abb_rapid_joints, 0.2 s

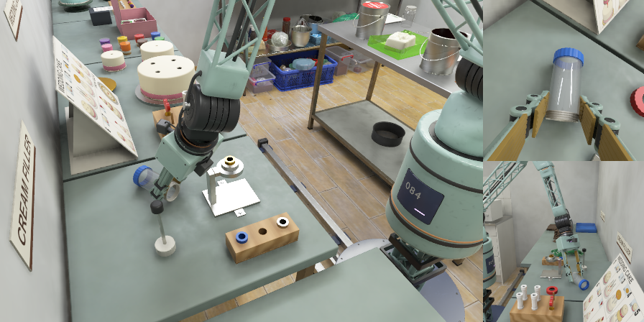R joints 10 44 118 -96 22 141, 780 -256 34, 26 -43 -87, -85 -52 0, 52. Torso joints 145. Camera 870 420 652, -32 -71 -63, -91 41 1
MoveAbsJ [9.6,43.9,117.9,-96.0,22.3,141.4], vmax, fine, tool0;
g_MoveTo 51.9;
Set_torso [145.4];

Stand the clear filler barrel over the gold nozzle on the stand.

MoveAbsJ [9.5,43.1,117.6,-91.8,22.4,135.1], vmax, fine, tool0;
g_MoveTo 43.4;
